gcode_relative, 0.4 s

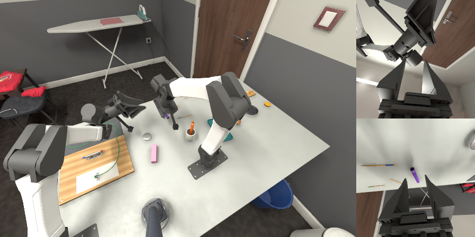R 365 -251 73, 45 -6 -89, 3 100 -5, 44. L 389 -137 191, -14 -95 26, 98 -17 -10, 44. Camera -94 -40 642, 55 -33 -76, -52 -86 0

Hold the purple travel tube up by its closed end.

T1 G91 G1 X47.9 Y-12.4 Z-30.3 A2.5 B-2.5 C2.2 S44.3
T2 G91 G1 X0.0 Y0.0 Z0.0 A0.0 B0.0 C0.0 S43.5
